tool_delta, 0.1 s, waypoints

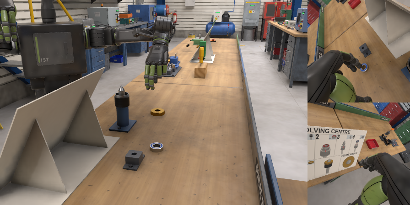R -444 92 899, 0 100 0, 41 0 -91, 96, tips 15 -12 123, 21 106 124, 4 106 125, -13 107 122, -28 104 102. L -4 273 992, 0 100 1, 24 -1 97, 65, tips 15 -6 124, 24 -87 126, 6 -87 125, -10 -40 66, -21 -39 59. Base. Camera 466, 0 33 94, 100 1 0

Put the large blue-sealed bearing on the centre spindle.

R500499500500500500500 L461416540500499478501t500500500i500500500m500500500r500499499l500500500 B500501500
